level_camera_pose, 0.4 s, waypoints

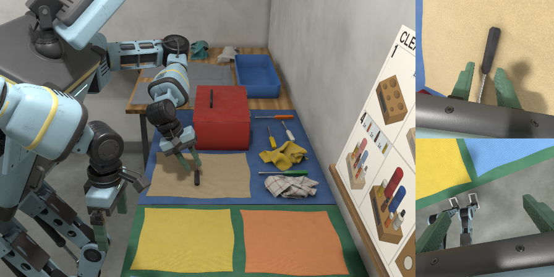R -206 600 692, 0 100 0, -14 0 -99, 110. L -49 722 1129, 44 90 -1, -90 44 0, 32. Base. Camera 769, 0 48 87, 100 0 0
R448650423500600500486500401110 L488680532544590499410544500032 B500500500

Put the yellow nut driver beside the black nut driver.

L490663544520598499402520500035
